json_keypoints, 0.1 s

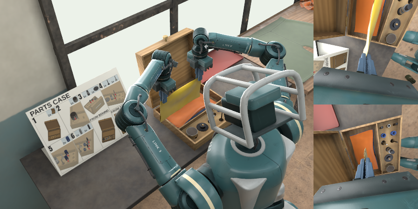R 472 -261 993, -1 -1 -100, -100 1 1, 3. L 472 -46 995, 0 0 -100, -100 2 0, 3. Base. Camera -277 582 1907, 57 -45 -69, -65 -75 -5
{"right": {"points": [473.6, -260.2, 1112.7, 483.8, -261.0, 992.6, 460.9, -260.8, 992.9]}, "left": {"points": [472.6, -46.1, 1114.8, 460.7, -46.2, 994.8, 483.6, -46.6, 994.7]}, "base": [0.0, 0.0, 0.000]}

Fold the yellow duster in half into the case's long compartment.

{"right": {"points": [473.9, -260.2, 1112.6, 485.3, -261.1, 992.5, 459.9, -260.8, 992.8]}, "left": {"points": [472.9, -46.1, 1114.6, 459.6, -46.2, 994.7, 485.2, -46.6, 994.6]}, "base": [0.1, -25.8, 0.000]}
